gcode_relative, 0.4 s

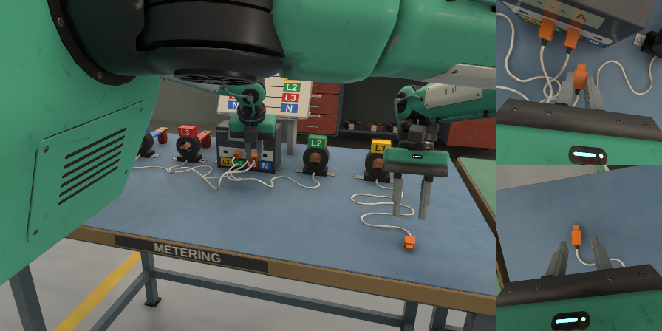R 493 -485 68, -38 1 -93, 0 100 1, 36. L 703 -123 81, 37 4 -93, 10 -100 0, 17. Base. Camera -205 -348 419, 90 24 -37, 25 -97 -1

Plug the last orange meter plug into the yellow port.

T1 G91 G1 X-5.1 Y-7.2 Z-2.0 A0.1 B0.1 C-5.8 S36.0
T2 G91 G1 X25.2 Y-13.2 Z-15.0 A-0.1 B0.2 C-6.1 S0.0
